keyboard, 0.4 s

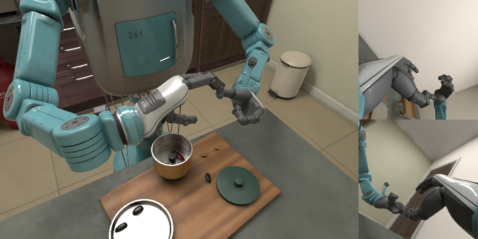R 46 299 343, 72 57 40, 53 -82 22, 63, tips 15 10 124, 24 88 125, 6 89 125. L 110 337 381, -75 -45 -49, -50 -10 86, 42, tips 15 -10 117, 15 -89 125, 6 -44 75. Base. Camera 633, 0 70 71, 100 0 0

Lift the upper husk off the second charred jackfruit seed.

R> x34 thumb 0 11 0 index 0 -15 0 middle 0 -15 0 L> x17 thumb 1 -6 -3 index 1 13 -13
